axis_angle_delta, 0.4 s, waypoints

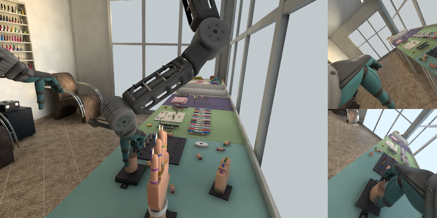R 12 -28 73, -1 -1 -100, 55 -83 0, 48, tips 17 15 124, 24 78 126, 6 77 125, -10 43 56. L 332 132 247, 21 -26 -94, -59 74 -34, 96, tips 15 12 123, 21 -106 124, 4 -106 125, -13 -107 122. Camera -503 283 425, 72 -63 -28, -66 -75 2

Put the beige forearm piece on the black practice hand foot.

right position: -0.1 -0.1 -0.8; rotation: 0.47 0.84 -0.27 0.2; gripper: 3.4; thumb: 0.0 -0.1 0.0; index: 0.0 -0.1 0.0; middle: 0.0 -0.1 0.0; ring: 0.0 0.0 0.0
left position: 0.0 0.0 0.0; rotation: -0.38 0.21 -0.90 0.1
